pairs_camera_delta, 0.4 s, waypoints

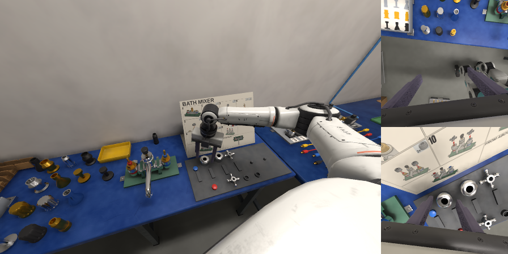R 72 150 632, 0 76 65, 94 22 -25, 64. L -436 230 131, 0 77 64, 87 -32 38, 128. Base. Head -30 40. Camera 572, 0 -77 -64

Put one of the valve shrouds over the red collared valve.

R: position x=+0 y=+19 z=+16 rotation rx=+0.1 ry=-0.1 rz=+0.0 | L: position x=+0 y=+0 z=+0 | head pan=+0.1 tilt=+0.0
